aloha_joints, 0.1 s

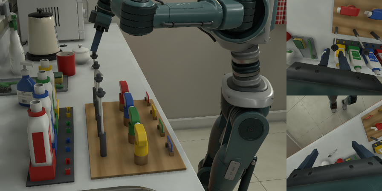R joints 121 50 -95 116 -64 98 -114, 371 -190 317, 0 0 -100, 0 100 0, 110. L joints 93 36 -84 107 -105 94 -100, 498 134 226, 34 6 -94, -19 98 0, 28. Torso joints 493. Base. Camera 166 1354 569, 13 -91 -38, -99 -14 0
[1.621, 0.630, -1.458, 1.859, -1.836, 1.637, -1.745, 0.25, 2.104, 0.875, -1.662, 2.017, -1.124, 1.709, -1.984, 1.00, 0.493, 0.000, 0.000, 0.000]

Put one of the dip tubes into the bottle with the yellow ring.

[1.602, 0.634, -1.470, 1.868, -1.857, 1.620, -1.737, 0.25, 2.104, 0.874, -1.662, 2.017, -1.124, 1.709, -1.983, 1.00, 0.493, 0.000, 0.000, 0.000]
